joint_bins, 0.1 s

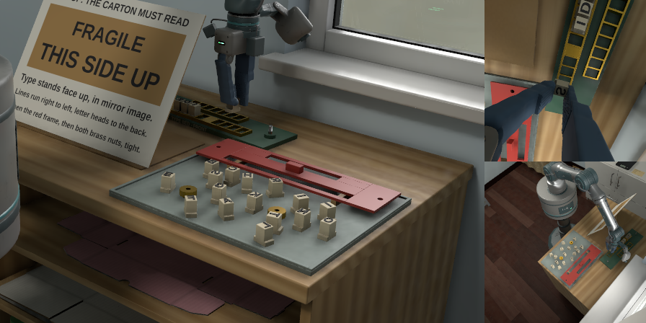R joints -9 62 75 -1 43 87, 690 101 81, 0 -1 -100, 98 22 0, 19. Torso joints 349. Base. Camera -241 -1151 576, 56 74 -37, 81 -58 6

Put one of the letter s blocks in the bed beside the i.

121 129 126 128 129 134 40 128 128 128 128
